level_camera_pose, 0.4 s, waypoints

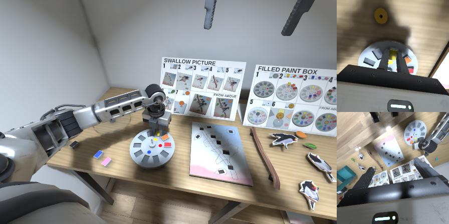R 127 34 257, 0 100 0, -91 0 42, 110. L -47 472 386, 0 100 1, 94 0 -33, 21. Base. Head 25 42. Camera 509, 0 67 74, 100 0 0
R532509314500600500409500542110 L488618346500600501594500467021 B500500500 E500500

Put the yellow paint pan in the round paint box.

L488618346500600500594500467033
